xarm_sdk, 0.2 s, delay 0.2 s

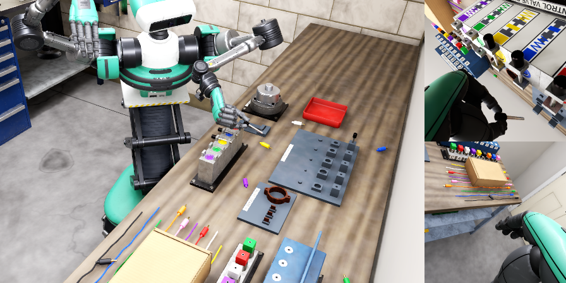R 429 -253 1240, 0 0 -100, 100 0 0, 96, tips 15 -12 123, 21 106 124, 4 106 125, -13 107 122, -28 104 102. L 604 183 1035, 46 85 -26, -76 53 39, 2, tips 15 -34 124, 16 -57 125, 7 -45 63, -10 -43 56, -22 -42 51. Base. Camera 1647 -268 1744, -78 26 -57, 27 96 7
right.set_servo_cartesian([429.4, -253.0, 1239.6, -180.0, 0.0, 90.0])
right.set_gripper_position(850)
right.move_thumb(15.0, -12.1, 123.1)
right.move_index(21.1, 105.7, 124.2)
right.move_middle(4.0, 106.3, 125.3)
right.move_ring(-12.5, 106.7, 121.6)
right.move_little(-28.1, 104.4, 102.2)
left.set_servo_cartesian([603.6, 182.8, 1035.3, 123.7, 62.4, -178.0])
left.set_gripper_position(18)
left.move_thumb(15.1, -34.0, 124.0)
left.move_index(15.9, -57.1, 125.3)
left.move_middle(6.6, -45.0, 62.8)
left.move_ring(-10.4, -43.2, 56.3)
left.move_little(-21.9, -41.6, 51.1)
base.move(0.0, 0.0, 0.0)

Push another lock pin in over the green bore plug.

right.set_servo_cartesian([429.3, -252.8, 1239.3, -180.0, 0.0, 90.0])
right.move_thumb(14.9, -12.0, 123.1)
left.set_servo_cartesian([589.6, 115.7, 1032.6, 95.6, 57.7, -212.8])
left.set_gripper_position(4)
left.move_thumb(15.9, -44.3, 120.8)
left.move_index(17.7, -46.0, 121.5)
left.move_middle(6.6, -44.4, 63.0)
left.move_ring(-10.2, -42.6, 56.1)
left.move_little(-21.3, -40.9, 51.2)
